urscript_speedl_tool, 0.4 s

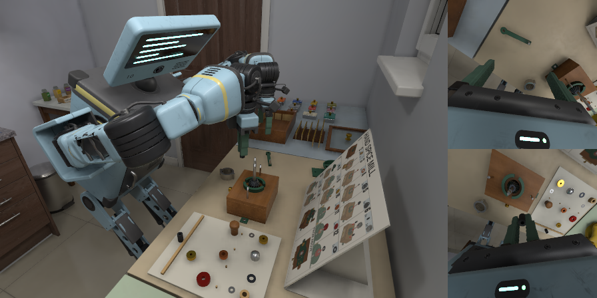R 46 350 641, -1 100 0, 24 0 -97, 14. L 151 395 923, 0 100 0, 10 0 -99, 110. Base. Camera 577, -1 48 88, 100 3 0

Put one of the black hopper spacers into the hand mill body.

speedl(in_tool([0.176, -0.141, 0.048, -0.01, 0.00, -0.25]), a=5) # right
rq_move(254) # right
speedl(in_tool([0.000, 0.000, 0.000, 0.00, 0.00, 0.00]), a=5) # left
rq_move(0) # left
set_base([0.000, 0.000, 0.000])
